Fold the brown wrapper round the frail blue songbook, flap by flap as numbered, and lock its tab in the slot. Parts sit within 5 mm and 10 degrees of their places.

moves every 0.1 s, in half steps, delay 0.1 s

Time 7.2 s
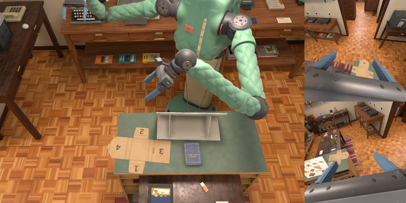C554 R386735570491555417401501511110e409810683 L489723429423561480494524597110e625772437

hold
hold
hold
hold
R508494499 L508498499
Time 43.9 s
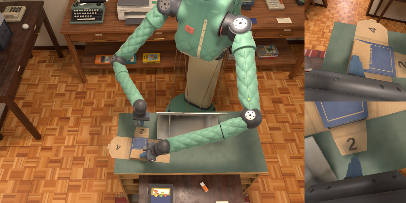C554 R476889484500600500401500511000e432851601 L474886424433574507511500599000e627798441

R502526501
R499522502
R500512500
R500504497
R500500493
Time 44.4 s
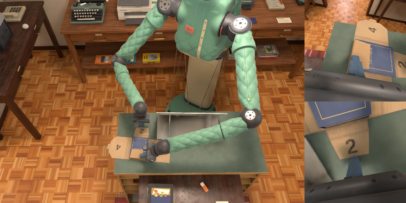C554 R476894483500600499401500511000e433852602 L474886424433574507511500599000e627798441

hold
R500498497
R500496497
R500492497
R501488496
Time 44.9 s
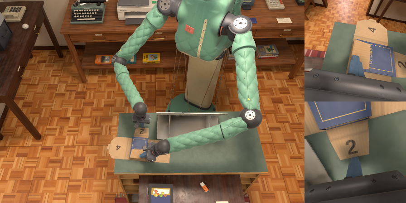C554 R475894482500600500401500511000e433852601 L474886424433574507511500599000e627799441

R501482496
R501478496
R500474493
R500472490
R500468487
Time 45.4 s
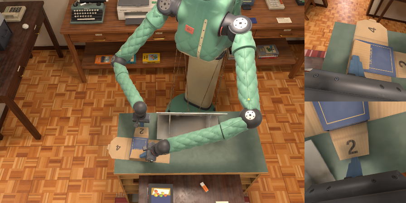C554 R475890481500600500401500511000e433851600 L474886424433574507511501599000e627798441

R499466484
R499466482496500502500
R499472479486500502500
R499478479473500502500
R498488483468500503500
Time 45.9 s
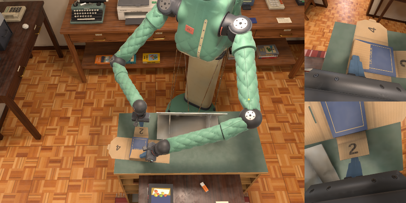C554 R475882476499600493401500511000e432849596 L474886424433574507511501599000e627798441

R498494486465500503500e502516537
R499498489462500504500e504520544
R500500493464500505500
R500504493464500505500
R500508490465500503500
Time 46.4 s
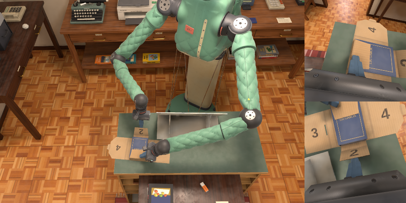C554 R475882473496592462401500511000e431852608 L474886424433574507511501599000e627798441

R498520483473500502500
R497530480482500501500
R499530482489500501500
R499520489
hold
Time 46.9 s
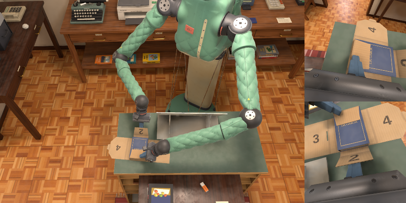C554 R474888468494584446401500511000e433857616 L474886424433574507511501599000e627798441

R500500500
hold
hold
hold
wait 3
R501494496498494499500 L500502503
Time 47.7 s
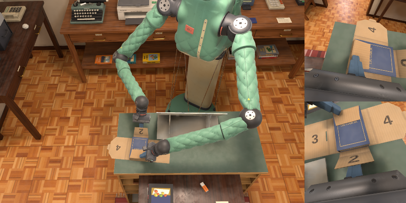C554 R474889468494584446401500511000e434857616 L474886424433574507511501599000e627798441

R499488489497484498500 L500502500
R497484485496474499500
R495484484494468498500
R495488486495466496500
R495490486496462495500
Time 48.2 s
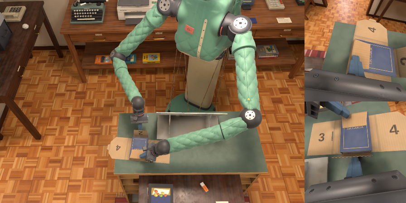C554 R473887465504582444400501494000e430853615 L474886424433574507511500599000e627799441

R497494488496462495500
R495494486495464496500
R495494486495464496500
R495492486495462496500
R495490484495464496500
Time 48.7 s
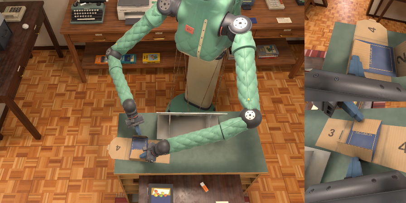C554 R472885461528580446409504459000e423845613 L474886423433574507511500599000e627799441

R493488480495464496500
R495488481497464498500
R496486482497464498500
R498488486495464496500
R497490488494464495500
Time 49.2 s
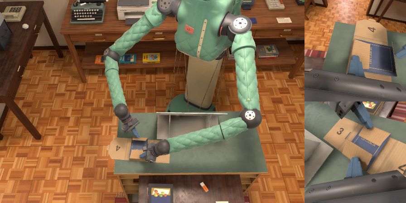C554 R470884456545577455426505433000e421840605 L474886423433574507511500599000e627799441

R497496490495464496500
R498498493495464496500
R498500496495462496500
R497504498497462498500
R498506496496464499500
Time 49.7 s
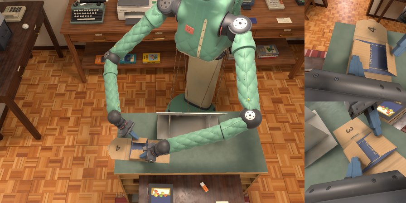C554 R469883453562573472455503411000e423838597 L474886423433574507511500599000e627798441

R498506496495464496500
R498508496495466496500
R498508493497468498500
R498508493497476500500
R500508497498486499530
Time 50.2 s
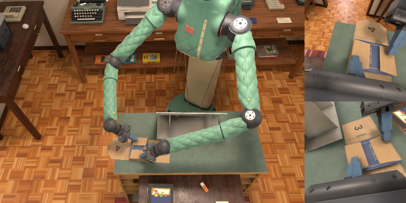C554 R468885451570570490485500401000e426837586 L474886423433574507511500599000e627798441

R499502502500494500500
R498496499499498502540
R498494486499500502540
R496494472500500500540
R494494462500500500540
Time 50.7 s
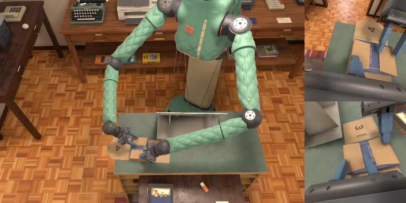C554 R467886450571570492489500401048e428836581 L474886423433574507511500599000e627798441

R494498462502500501527
R496498466
R495498474
R498506486 L506494502
R500510497 L515484504
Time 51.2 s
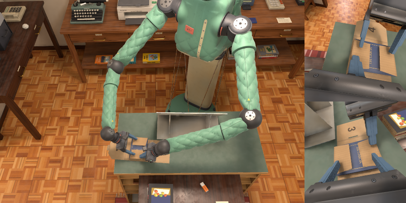C554 R466886440571570493490501401096e432833571 L474886423433574507511500599000e627798441

L534476506500500493500
L551474506499500484500
L564486511497500475500
L571502516496500469500e504460491
L577508518496500466500e497458490
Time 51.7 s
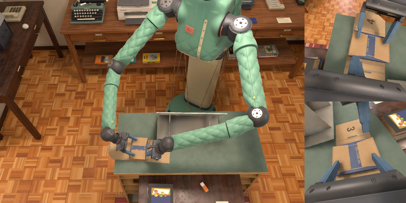C554 R466886440571570493490500401096e433833570 L486883425443582506511500599000e634791439

L575508520497500465500e498466493
L577506521497500465500e496472495
L578508520497500465500
L579508518495500464500
L577506518495500464500
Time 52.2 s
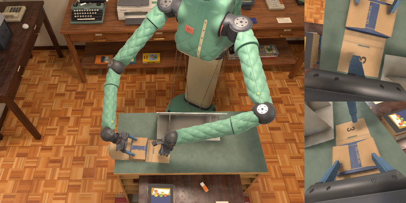C554 R466886440571570493490500401096e433833570 L505885429468595503511500599000e638780437

L577504518498500463500
L572504517498500466500
L556504515498500473500
L534500511498500483500
L518498506
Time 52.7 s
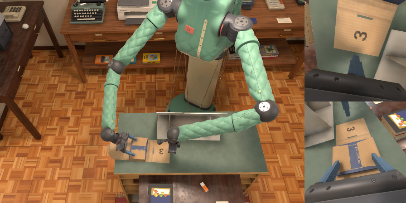C554 R466886440571570493490500401096e433833570 L524887433497600500511500599000e639774437

hold
L500498503500500497500
hold
hold
hold
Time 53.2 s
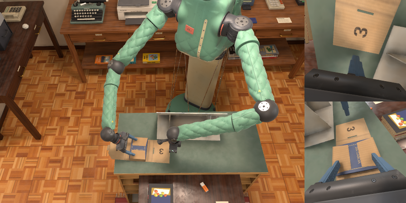C554 R466886440571570493490500401096e433833570 L525887433500600500511500599000e638773436

hold
hold
L498498503
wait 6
L498506503500498500500e480508500
L495516504500496500500e477514500
L494524505e474518501
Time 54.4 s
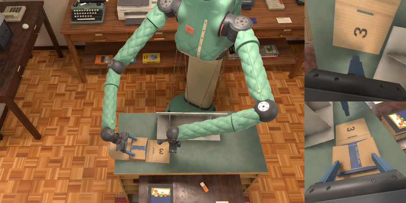C554 R466886440571570493490500401096e433833570 L525888434500600500511500599000e637773436

L495526504
L496518502
L499510502
L496504502
L492500504
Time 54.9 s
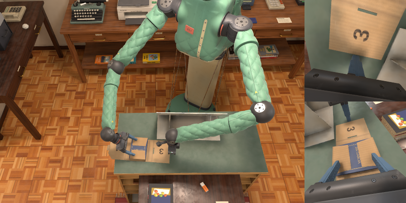C554 R466886440571570493490500401096e433833570 L524894434500600500509500600000e634776437

hold
L495496504
L494494505
R502506504500502500500 L492492504
L492486504
